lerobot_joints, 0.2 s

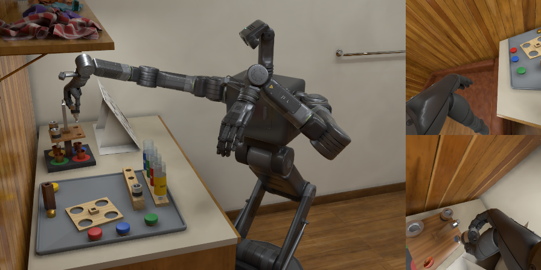R joints 106 74 -83 60 48 -100 70, 413 -725 1057, -3 3 -100, -7 -100 -3, 29, tips 16 23 124, 24 66 125, 5 67 125, -10 43 56, -22 42 51. L joints 93 34 -52 105 63 -110 56, 499 148 1135, 0 0 -100, -100 0 0, 96, tips 15 12 123, 21 -106 124, 4 -106 125, -13 -107 122, -28 -104 102. Torso joints 265. Base. Camera 1539 786 1665, -75 -54 -38, -59 81 1
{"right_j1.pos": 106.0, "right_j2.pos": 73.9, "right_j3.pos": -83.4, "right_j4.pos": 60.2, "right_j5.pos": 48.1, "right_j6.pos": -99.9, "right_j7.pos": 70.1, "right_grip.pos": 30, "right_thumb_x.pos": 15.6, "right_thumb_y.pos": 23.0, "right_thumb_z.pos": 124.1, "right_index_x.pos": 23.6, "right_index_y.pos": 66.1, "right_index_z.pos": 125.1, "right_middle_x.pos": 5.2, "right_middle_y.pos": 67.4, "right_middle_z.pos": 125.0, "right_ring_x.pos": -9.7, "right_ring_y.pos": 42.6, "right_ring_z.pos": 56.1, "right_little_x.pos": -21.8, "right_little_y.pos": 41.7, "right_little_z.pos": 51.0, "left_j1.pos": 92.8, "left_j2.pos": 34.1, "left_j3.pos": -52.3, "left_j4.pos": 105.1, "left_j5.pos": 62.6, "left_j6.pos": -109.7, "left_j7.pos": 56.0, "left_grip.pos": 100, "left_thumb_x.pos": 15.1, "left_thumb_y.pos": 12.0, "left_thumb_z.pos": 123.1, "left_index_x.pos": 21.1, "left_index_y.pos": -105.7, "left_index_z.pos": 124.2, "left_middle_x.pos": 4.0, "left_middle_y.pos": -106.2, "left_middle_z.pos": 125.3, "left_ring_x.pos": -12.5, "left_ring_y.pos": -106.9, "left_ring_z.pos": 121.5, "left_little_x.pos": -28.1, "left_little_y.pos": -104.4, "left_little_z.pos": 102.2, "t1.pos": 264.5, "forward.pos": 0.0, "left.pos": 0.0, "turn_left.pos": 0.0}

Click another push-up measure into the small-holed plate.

{"right_j1.pos": 104.2, "right_j2.pos": 73.2, "right_j3.pos": -83.8, "right_j4.pos": 58.3, "right_j5.pos": 47.7, "right_j6.pos": -98.7, "right_j7.pos": 72.5, "right_grip.pos": 14, "right_thumb_x.pos": 16.6, "right_thumb_y.pos": 49.9, "right_thumb_z.pos": 116.1, "right_index_x.pos": 21.8, "right_index_y.pos": 52.3, "right_index_z.pos": 121.0, "right_middle_x.pos": 5.2, "right_middle_y.pos": 53.6, "right_middle_z.pos": 119.3, "right_ring_x.pos": -9.8, "right_ring_y.pos": 42.8, "right_ring_z.pos": 56.0, "right_little_x.pos": -21.5, "right_little_y.pos": 41.7, "right_little_z.pos": 51.0, "left_j1.pos": 92.8, "left_j2.pos": 34.1, "left_j3.pos": -52.3, "left_j4.pos": 105.2, "left_j5.pos": 62.7, "left_j6.pos": -109.8, "left_j7.pos": 56.0, "left_grip.pos": 100, "left_thumb_x.pos": 15.1, "left_thumb_y.pos": 12.0, "left_thumb_z.pos": 123.1, "left_index_x.pos": 21.1, "left_index_y.pos": -105.6, "left_index_z.pos": 124.2, "left_middle_x.pos": 4.0, "left_middle_y.pos": -106.2, "left_middle_z.pos": 125.3, "left_ring_x.pos": -12.5, "left_ring_y.pos": -106.9, "left_ring_z.pos": 121.5, "left_little_x.pos": -28.1, "left_little_y.pos": -104.4, "left_little_z.pos": 102.2, "t1.pos": 264.5, "forward.pos": 0.0, "left.pos": 0.0, "turn_left.pos": 0.0}
